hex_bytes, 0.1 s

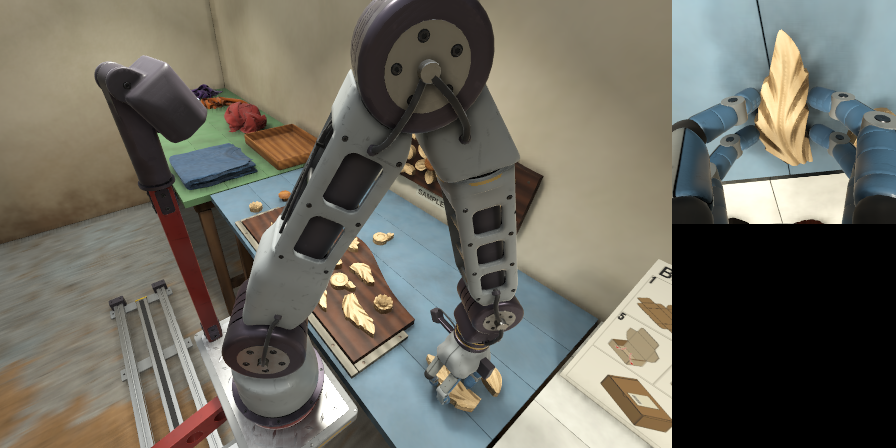R 242 639 320, 0 100 0, 88 0 48, 38, tips 19 -26 146, 18 28 146, -18 31 146, -18 -31 146. Base. Camera 669, 1 60 80, 100 -1 0

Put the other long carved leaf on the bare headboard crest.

91282675E800800800D19800800800800800800800800800800800800800800800
